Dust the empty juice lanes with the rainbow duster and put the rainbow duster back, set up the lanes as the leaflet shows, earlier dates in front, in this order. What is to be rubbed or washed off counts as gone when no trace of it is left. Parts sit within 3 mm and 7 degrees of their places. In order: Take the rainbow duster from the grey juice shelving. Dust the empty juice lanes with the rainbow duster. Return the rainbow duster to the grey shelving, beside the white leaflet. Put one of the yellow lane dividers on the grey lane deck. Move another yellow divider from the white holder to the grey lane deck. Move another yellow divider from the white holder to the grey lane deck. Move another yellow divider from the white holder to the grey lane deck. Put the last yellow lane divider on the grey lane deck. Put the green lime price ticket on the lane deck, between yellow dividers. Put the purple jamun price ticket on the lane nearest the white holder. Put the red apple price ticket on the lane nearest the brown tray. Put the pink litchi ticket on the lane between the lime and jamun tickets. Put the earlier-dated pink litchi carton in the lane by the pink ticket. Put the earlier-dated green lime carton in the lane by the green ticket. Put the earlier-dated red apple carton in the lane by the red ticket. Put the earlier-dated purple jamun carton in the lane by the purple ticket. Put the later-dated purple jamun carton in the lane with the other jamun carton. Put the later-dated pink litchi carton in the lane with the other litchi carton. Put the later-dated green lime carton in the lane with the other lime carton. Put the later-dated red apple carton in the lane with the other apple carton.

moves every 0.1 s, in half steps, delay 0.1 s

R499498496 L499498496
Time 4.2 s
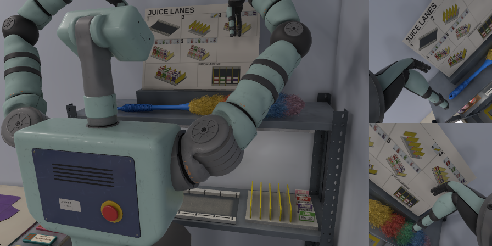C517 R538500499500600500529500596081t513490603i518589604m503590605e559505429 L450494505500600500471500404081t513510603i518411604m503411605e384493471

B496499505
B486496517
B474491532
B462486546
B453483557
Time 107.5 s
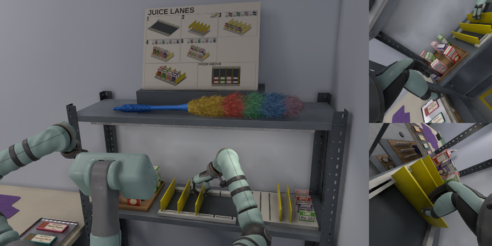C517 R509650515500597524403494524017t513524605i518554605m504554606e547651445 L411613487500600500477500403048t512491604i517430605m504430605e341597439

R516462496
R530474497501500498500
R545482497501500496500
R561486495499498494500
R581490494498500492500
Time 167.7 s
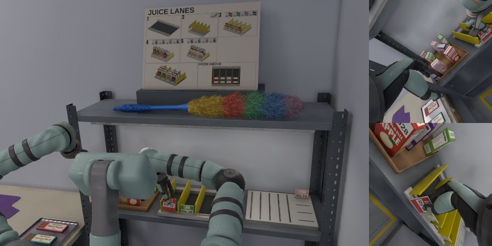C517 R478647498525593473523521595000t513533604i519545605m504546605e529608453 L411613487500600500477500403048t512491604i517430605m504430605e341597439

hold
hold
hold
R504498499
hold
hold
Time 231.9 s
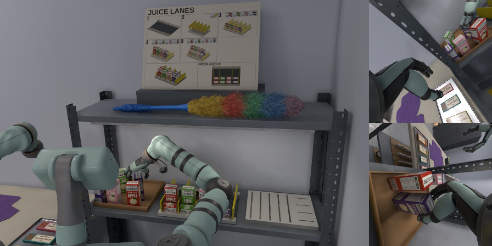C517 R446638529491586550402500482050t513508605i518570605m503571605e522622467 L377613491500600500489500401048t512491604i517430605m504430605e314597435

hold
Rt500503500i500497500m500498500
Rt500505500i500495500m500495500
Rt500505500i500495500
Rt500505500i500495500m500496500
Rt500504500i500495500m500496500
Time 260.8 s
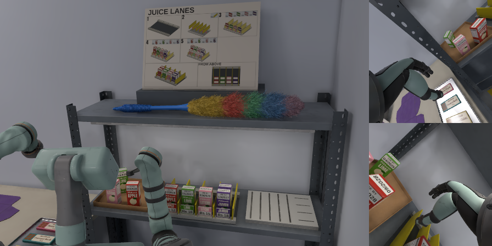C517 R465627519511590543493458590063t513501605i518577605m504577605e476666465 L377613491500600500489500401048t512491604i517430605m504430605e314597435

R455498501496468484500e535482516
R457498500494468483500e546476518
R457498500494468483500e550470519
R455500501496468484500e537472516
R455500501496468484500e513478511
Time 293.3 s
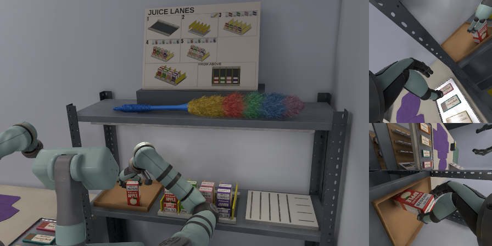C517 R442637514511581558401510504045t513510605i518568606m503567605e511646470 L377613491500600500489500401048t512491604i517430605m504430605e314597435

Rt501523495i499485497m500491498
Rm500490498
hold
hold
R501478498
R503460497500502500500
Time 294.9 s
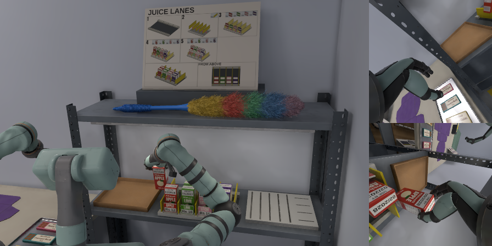C517 R472620515524564573403510522043t513511604i517567605m503566605e528641464 L377613491500600500489500401048t512491604i517430605m504430605e314597435

R554498495506506499500e527518477
R538504497500504500500e518514483
R520500497e508508492
hold
R500498498500502500500
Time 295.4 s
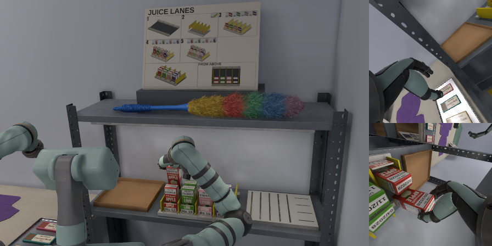C517 R483620514527561575404510526043t513511604i517567605m503566605e535644458 L377613491500600500489500401048t512491604i517430605m504430605e314597435

hold
R499496496t499523496i500486498
hold
R499496496505498497500
R499498496507494494500
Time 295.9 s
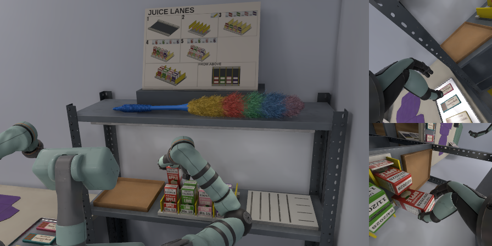C517 R483620514527561575404510527043t512511605i517567605m503566605e535644458 L377613491500600500489500401048t512491604i517430605m504430605e314597435

R500508500496496499500
R501520504483498504500
R504526507475500506500
R504528507473500507500
R501524506477500506500
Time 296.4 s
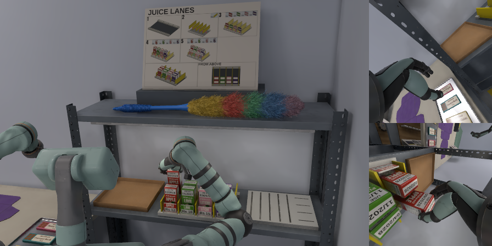C517 R483626516524570567403512523043t512511605i517567605m503566605e536645457 L377613491500600500489500401048t512491604i517430605m504430605e314597435

R500518502483500504500
Rt502523495
R501498498
hold
hold
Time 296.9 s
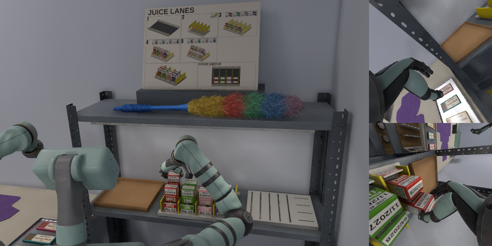C517 R483630517522577560403511521043t513511605i517567605m503566605e536644457 L377613491500600500489500401048t512491604i517430605m504430605e314597435

R499508494498502500500e492514502
R496518493497502503500
R496520491497502503500
R500520490496504501500
R500510492498502500500
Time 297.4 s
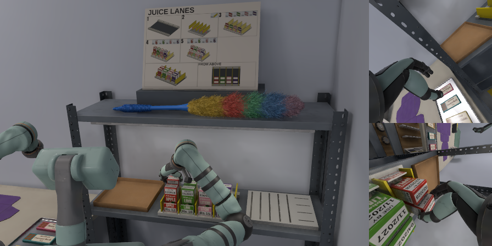C517 R483635515522579557403511523043t513511605i517567605m503566605e536647456 L377613491500600500489500401048t512491604i517430605m504430605e314597435

hold
R500496498
hold
hold
hold
R499500496
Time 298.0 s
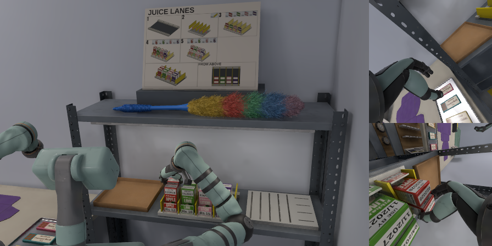C517 R483636515522579557403511523043t513511605i517567605m503566605e536648456 L377613491500600500489500401048t512491604i517430605m504430605e314597435

R499504496
R501502498
Rt500517497i500489499m501493498
Rt500506500i500496500m500497500
Rt500499500i500501500m500501500
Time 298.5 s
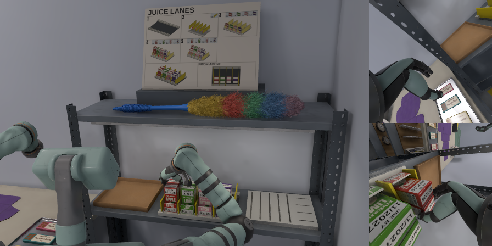C517 R483638515522579557403510523043t513511605i518567605m503566605e536649455 L377613491500600500489500401048t512491604i517430605m504430605e314597435

Rt500499500i500501500
Rt500499500i500502500m500502500
Rt500498500i500502500m500503500
Rt500496500i500504500m500505500
Rm500504500
R500494498t500498500i500502500m500502500
R500478498t499500500
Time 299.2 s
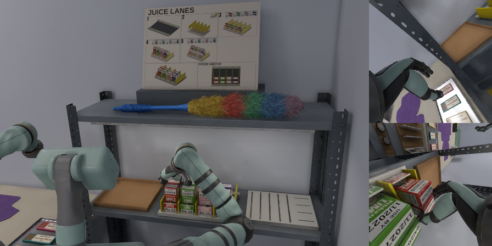C517 R483637515522579557403511523054t513506605i518572606m503572605e536649455 L377613491500600500489500401048t512491604i517430605m504430605e314597435

R501462496t500497500i500503500m500504500
R507462486499504504500t500492500i500509500m500509500
R517470475498510509500t500487500i500514500m500514500
R532478463497518511500t500486498m500514499e531492476
R546482452496524516500i500508499m500510500e542494461
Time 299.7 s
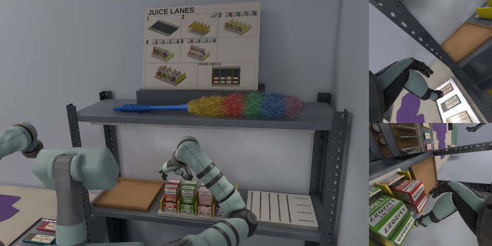C517 R485630511522581555404507528074t513496605i518584606m503583606e539643455 L377613491500600500489500401048t512491604i517430605m504430605e314597435

R551484446494528518500t500495499i500504499
R553484446492530516500
R549484449490530517500
R547482449490530517500
R543482450489530515500e534476444
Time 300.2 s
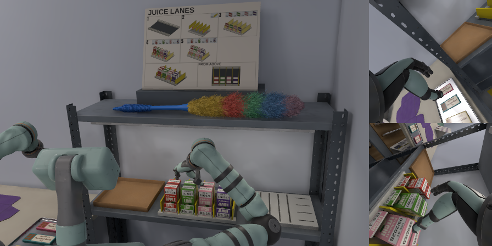C517 R499626497521588543416494553081t513489603i518589604m503590606e553638440 L377613491500600500489500401048t512491604i517430605m504430605e314597435

R542482453489530513500e528476448
R540482453489532513500e526472446
R538480454489532513500
R537480456489530513500
R535480456489530515500
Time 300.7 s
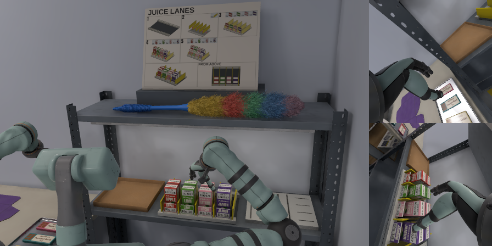C517 R510622484519594528436490576081t513489603i518589604m503590606e561631424 L377613491500600500489500401048t512491604i517430605m504430605e314597435

R533480457489532513500
R531480459489532513500
R531482459489532513500
R532482461489532513500
R530482462488532511500
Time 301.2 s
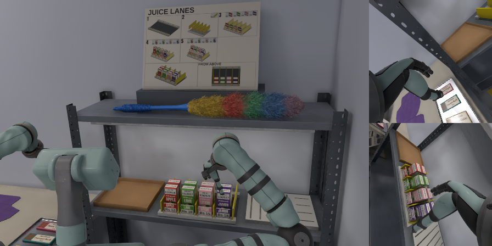C517 R519618473512598514463491592081t513489603i518589604m503590606e564627413 L377613491500600500489500401048t512491604i517430605m504430605e314597435

R528482462488530511500
R528482462491530513500
R528482464491532513500
R523484470490526511500
R517488477493518506500
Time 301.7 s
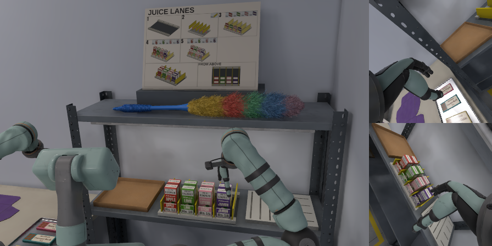C517 R527614463502600503492498600081t513489603i518589604m503590606e565625406 L377613491500600500489500401048t512491604i517430605m504430605e314597435

R509492487497510503500
hold
hold
hold
hold
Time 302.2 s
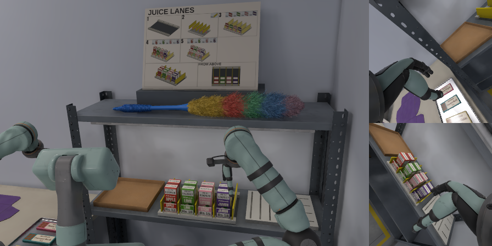C517 R528613461500600500498500600081t513489603i518589604m503590606e565624404 L377613491500600500489500401048t512491604i517430605m504430605e314597435

hold
hold
hold
hold
hold
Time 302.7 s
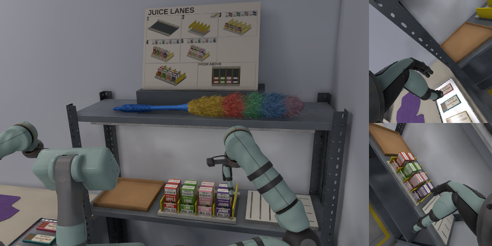C517 R528613461500600500498500600081t513489603i518589604m503590606e565624404 L378613491500600500489500401048t512491604i517430605m504430605e314597435

done
